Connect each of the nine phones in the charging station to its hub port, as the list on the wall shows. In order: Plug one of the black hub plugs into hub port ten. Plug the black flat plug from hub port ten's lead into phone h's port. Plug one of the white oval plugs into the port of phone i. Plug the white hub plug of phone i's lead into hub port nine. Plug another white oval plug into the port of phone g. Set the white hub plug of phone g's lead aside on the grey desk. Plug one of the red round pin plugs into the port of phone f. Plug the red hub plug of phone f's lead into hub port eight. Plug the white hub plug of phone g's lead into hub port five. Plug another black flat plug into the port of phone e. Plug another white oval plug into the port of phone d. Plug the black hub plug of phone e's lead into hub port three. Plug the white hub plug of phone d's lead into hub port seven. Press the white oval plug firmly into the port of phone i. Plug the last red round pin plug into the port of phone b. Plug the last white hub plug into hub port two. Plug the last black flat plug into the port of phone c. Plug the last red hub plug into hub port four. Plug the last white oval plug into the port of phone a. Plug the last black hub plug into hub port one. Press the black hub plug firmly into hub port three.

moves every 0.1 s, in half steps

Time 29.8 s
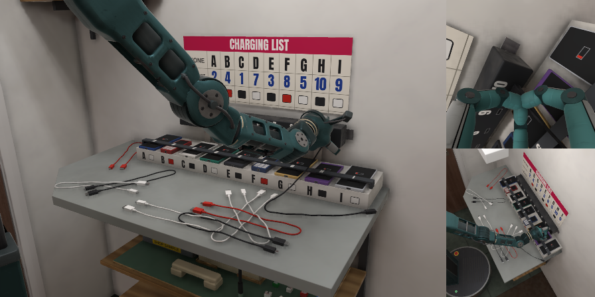C519 R567591515546553571471585456000t500495634i507504635m493504635e488542437

R508500512i483490486m517490486
R505502506t500503496i490494492m510494492
R503502501t500492501i502501499m498501499
Rt500487502i509505501m491505501
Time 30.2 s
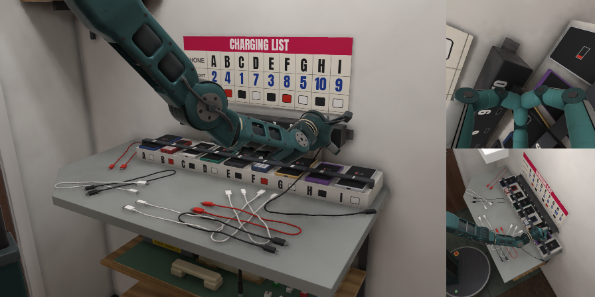C519 R567592515546553571472585456001t500491634i508505634m492505634e487543436

R501502502t500488503i510506502m489506502
Ri511506503m489506503
R497502497m491505503
R497500493t500499500i502501501m498501501
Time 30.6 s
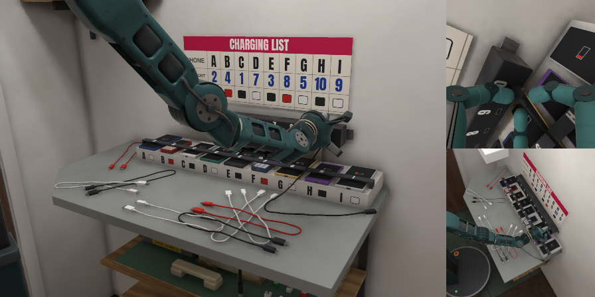C519 R567592514546553571472585456025t500481637i519511637m481511637e487544436

R495502489i499499500m501499500
R493500490
R494500492m502499500
R497500495
